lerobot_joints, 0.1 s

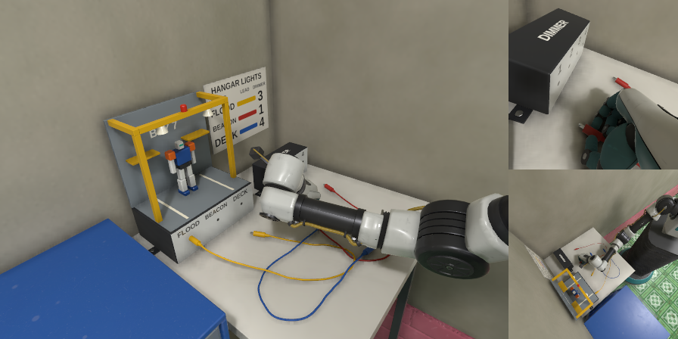R joints 28 26 66 -18 -91 116, 474 -566 -4, 27 -17 -95, -52 -86 0, 2, tips 18 33 106, 19 56 108, 7 43 74, -10 40 66, -21 40 59. Torso joints 319. Base. Camera 344 109 497, 28 -83 -48, -96 -28 -7
{"j1.pos": 27.7, "j2.pos": 25.6, "j3.pos": 66.4, "j4.pos": -17.8, "j5.pos": -91.2, "j6.pos": 115.6, "grip.pos": 2, "thumb_x.pos": 17.6, "thumb_y.pos": 33.1, "thumb_z.pos": 106.2, "index_x.pos": 18.5, "index_y.pos": 56.5, "index_z.pos": 108.0, "middle_x.pos": 6.6, "middle_y.pos": 43.5, "middle_z.pos": 73.6, "ring_x.pos": -9.8, "ring_y.pos": 40.2, "ring_z.pos": 65.8, "little_x.pos": -21.0, "little_y.pos": 39.6, "little_z.pos": 59.1, "t1.pos": 319.0, "forward.pos": 0.0, "left.pos": 0.0, "turn_left.pos": 0.0}

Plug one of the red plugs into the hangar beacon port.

{"j1.pos": 27.3, "j2.pos": 25.8, "j3.pos": 67.0, "j4.pos": -17.6, "j5.pos": -91.3, "j6.pos": 115.3, "grip.pos": 0, "thumb_x.pos": 19.6, "thumb_y.pos": 49.0, "thumb_z.pos": 97.2, "index_x.pos": 21.5, "index_y.pos": 42.5, "index_z.pos": 98.0, "middle_x.pos": 6.5, "middle_y.pos": 43.5, "middle_z.pos": 70.8, "ring_x.pos": -9.8, "ring_y.pos": 40.2, "ring_z.pos": 63.0, "little_x.pos": -21.1, "little_y.pos": 39.6, "little_z.pos": 57.1, "t1.pos": 319.0, "forward.pos": 0.0, "left.pos": 0.0, "turn_left.pos": 0.0}
